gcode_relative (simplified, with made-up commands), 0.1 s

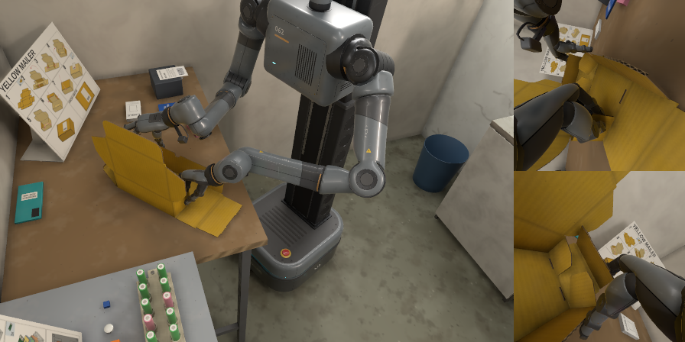R 529 -249 880, 11 -36 -93, 77 -56 31, 96, tips 16 -11 122, 28 100 125, 6 105 124, -13 40 67. L 544 4 832, 52 -2 -86, -14 98 -11, 0, tips 15 -40 122, 24 -53 125, 6 -53 124, -13 -54 120. Base. Camera 908 673 1743, -48 -49 -72, -75 66 5

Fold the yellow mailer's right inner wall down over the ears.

T1 G91 G1 X0.9 Y1.9 Z-0.6 A0.8 B-0.3 C2.0 S84.1
T1 M100 (thumb) 0.9 6.3 0.3
T1 M100 (index) -0.4 -3.2 1.3
T1 M100 (middle) 0.0 -3.7 0.0
T1 M100 (ring) 0.0 0.0 -1.8
